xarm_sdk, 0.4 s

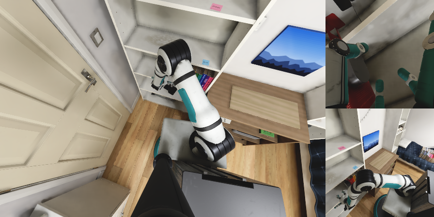R 626 274 79, 78 -13 -62, 61 -11 79, 75, tips 0 -46 146, 113 -37 129, 27 37 146, -27 37 146, -116 -36 126. Base. Camera -2 198 904, 36 5 -93, 16 -99 0
arm.set_servo_cartesian([625.5, 274.0, 78.8, 128.1, -0.1, 80.2])
arm.set_gripper_position(405)
arm.move_thumb(0.0, -45.7, 146.4)
arm.move_index(112.7, -36.6, 129.3)
arm.move_middle(26.8, 37.3, 146.2)
arm.move_ring(-26.8, 36.6, 146.0)
arm.move_little(-116.5, -36.3, 125.9)
base.move(0.0, 0.0, 0.0)

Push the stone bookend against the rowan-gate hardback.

arm.set_servo_cartesian([544.0, 214.7, 93.1, 128.2, 0.1, 80.0])
arm.set_gripper_position(406)
arm.move_thumb(0.0, -45.8, 146.4)
arm.move_index(112.6, -36.4, 129.4)
arm.move_middle(26.8, 37.5, 146.2)
arm.move_ring(-27.0, 36.6, 146.0)
arm.move_little(-113.7, -36.8, 128.3)
base.move(0.1, 0.1, 0.0)
